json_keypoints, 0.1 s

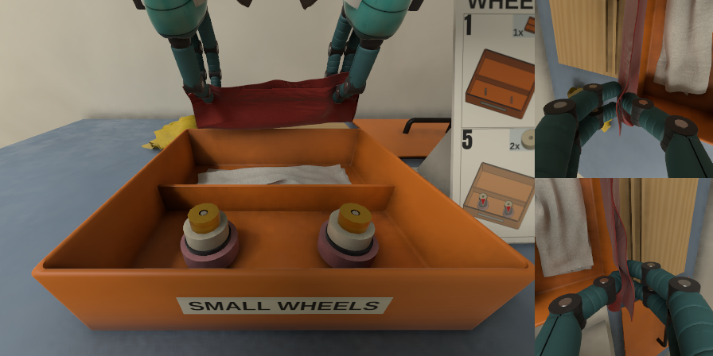R 518 -108 154, 52 0 -85, 85 0 52, 0, tips 0 -6 146, 12 7 148, -12 8 147. L 516 90 154, 52 0 -85, -85 0 -52, 0, tips 0 5 147, 12 -11 148, -12 -10 148. Base. Head 0 32. Camera 198 0 199, 85 0 -53, 0 -100 0
{"right": {"points": [455.2, -108.5, 255.9, 509.4, -108.5, 148.3, 526.4, -108.5, 158.7], "thumb": [0.0, -5.7, 146.5], "index": [11.5, 7.2, 147.5], "middle": [-11.5, 8.3, 147.4]}, "left": {"points": [453.9, 89.8, 256.8, 507.9, 89.8, 149.2, 525.0, 89.9, 159.6], "thumb": [0.0, 5.4, 146.8], "index": [11.5, -10.9, 148.4], "middle": [-11.5, -10.2, 148.0]}, "base": [0.0, 0.0, 0.000], "head": [-0.001, 0.560]}

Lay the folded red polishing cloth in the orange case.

{"right": {"points": [456.6, -111.5, 238.8, 512.6, -111.5, 132.2, 529.5, -111.5, 143.0], "thumb": [0.0, 12.9, 136.6], "index": [11.5, -7.6, 140.3], "middle": [-11.5, -5.7, 141.1]}, "left": {"points": [454.3, 86.8, 239.8, 510.1, 86.8, 133.2, 527.0, 86.9, 143.9], "thumb": [0.0, -13.0, 136.9], "index": [11.5, 6.4, 141.4], "middle": [-11.5, 6.2, 140.5]}, "base": [-0.1, 0.2, 0.000], "head": [0.001, 0.560]}
